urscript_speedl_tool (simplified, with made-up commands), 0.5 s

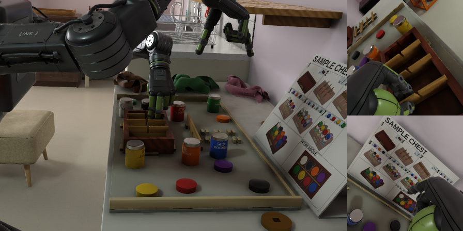R 125 137 872, 0 100 0, 99 0 13, 72, tips 15 -12 123, 15 105 124, 6 43 75, -10 40 66, -21 39 60. L -35 373 1082, -1 100 2, -14 -2 99, 2, tips 15 -38 124, 24 -54 126, 6 -55 126, -10 -43 56, -22 -42 51. Base. Camera 1208, 2 32 95, 100 -6 0

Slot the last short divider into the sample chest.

right: speedl(in_tool([0.000, 0.000, 0.000, 0.00, 0.00, 0.00]), a=5)
right: rq_move(64)
right: set_thumb([0.000, 0.000, 0.000])
right: set_index([0.000, 0.000, 0.000])
right: set_middle([0.000, 0.000, 0.000])
right: set_ring([0.000, 0.000, 0.000])
right: set_little([0.000, 0.000, 0.000])
left: speedl(in_tool([-0.014, -0.010, -0.054, 0.00, 0.01, -0.22]), a=5)
left: rq_move(208)
left: set_thumb([-0.001, 0.020, 0.001])
left: set_index([0.000, -0.019, 0.000])
left: set_middle([0.000, -0.020, 0.001])
left: set_ring([0.000, 0.005, 0.008])
left: set_little([-0.001, 0.002, 0.006])
set_base([0.000, 0.000, 0.000])
